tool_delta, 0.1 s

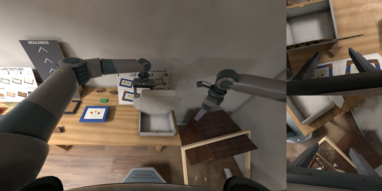R 353 532 335, 0 100 0, 64 0 77, 101. L -2 568 463, -2 98 -20, -100 0 7, 93. Base. Head 0 48. Camera 712, 0 75 67, 100 0 0

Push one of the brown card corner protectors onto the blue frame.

R500500500 L489501552500499500500 B500500500
